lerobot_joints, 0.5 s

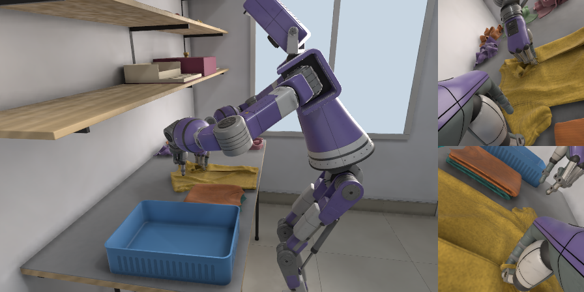R joints 70 37 -68 84 85 -52 -49, 484 -78 25, 0 0 -100, 17 99 0, 0, tips 16 39 123, 17 54 123, 6 45 63, -10 42 56. L joints 80 47 -71 90 90 -53 -38, 517 136 103, 0 0 -100, -35 94 0, 21, tips 15 -21 124, 15 -72 126, 7 -43 74, -10 -40 66. Torso joints 453. Base. Camera 130 1168 569, 21 -93 -32, -98 -21 -3
{"right_j1.pos": 70.5, "right_j2.pos": 36.9, "right_j3.pos": -68.5, "right_j4.pos": 83.7, "right_j5.pos": 85.0, "right_j6.pos": -52.3, "right_j7.pos": -48.6, "right_grip.pos": 0, "right_thumb_x.pos": 15.6, "right_thumb_y.pos": 38.8, "right_thumb_z.pos": 122.8, "right_index_x.pos": 16.6, "right_index_y.pos": 53.7, "right_index_z.pos": 123.4, "right_middle_x.pos": 6.1, "right_middle_y.pos": 44.8, "right_middle_z.pos": 63.1, "right_ring_x.pos": -9.8, "right_ring_y.pos": 42.5, "right_ring_z.pos": 55.8, "left_j1.pos": 80.4, "left_j2.pos": 47.0, "left_j3.pos": -70.8, "left_j4.pos": 89.7, "left_j5.pos": 89.9, "left_j6.pos": -52.7, "left_j7.pos": -38.2, "left_grip.pos": 22, "left_thumb_x.pos": 14.9, "left_thumb_y.pos": -21.4, "left_thumb_z.pos": 124.4, "left_index_x.pos": 15.3, "left_index_y.pos": -72.2, "left_index_z.pos": 125.6, "left_middle_x.pos": 6.6, "left_middle_y.pos": -43.5, "left_middle_z.pos": 74.3, "left_ring_x.pos": -9.8, "left_ring_y.pos": -40.5, "left_ring_z.pos": 66.1, "t1.pos": 452.5, "forward.pos": 0.0, "left.pos": 0.0, "turn_left.pos": 0.0}

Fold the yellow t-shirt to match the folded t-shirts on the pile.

{"right_j1.pos": 72.4, "right_j2.pos": 34.3, "right_j3.pos": -71.0, "right_j4.pos": 85.2, "right_j5.pos": 82.1, "right_j6.pos": -51.4, "right_j7.pos": -42.9, "right_grip.pos": 0, "right_thumb_x.pos": 16.6, "right_thumb_y.pos": 47.2, "right_thumb_z.pos": 120.0, "right_index_x.pos": 17.7, "right_index_y.pos": 45.6, "right_index_z.pos": 120.2, "right_middle_x.pos": 6.0, "right_middle_y.pos": 44.8, "right_middle_z.pos": 63.0, "right_ring_x.pos": -9.8, "right_ring_y.pos": 42.7, "right_ring_z.pos": 55.5, "left_j1.pos": 80.4, "left_j2.pos": 47.0, "left_j3.pos": -70.8, "left_j4.pos": 89.7, "left_j5.pos": 89.9, "left_j6.pos": -52.7, "left_j7.pos": -38.2, "left_grip.pos": 22, "left_thumb_x.pos": 15.2, "left_thumb_y.pos": -21.5, "left_thumb_z.pos": 124.8, "left_index_x.pos": 15.3, "left_index_y.pos": -72.3, "left_index_z.pos": 125.6, "left_middle_x.pos": 6.5, "left_middle_y.pos": -43.6, "left_middle_z.pos": 73.7, "left_ring_x.pos": -9.8, "left_ring_y.pos": -40.6, "left_ring_z.pos": 66.6, "t1.pos": 452.6, "forward.pos": 0.0, "left.pos": 0.2, "turn_left.pos": 0.0}
